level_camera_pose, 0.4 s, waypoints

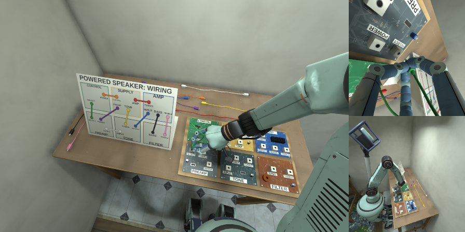R 88 592 228, -64 77 -1, -77 -64 -2, 3, tips 0 -4 142, 12 2 145, -11 3 145. Base. Camera 677, 0 84 54, 100 0 0
R522648307436577499423436498003t500500500i500500500m500500500 B500500500

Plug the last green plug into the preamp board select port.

R522649307438578499422438498000t500505497i482496490m518495490
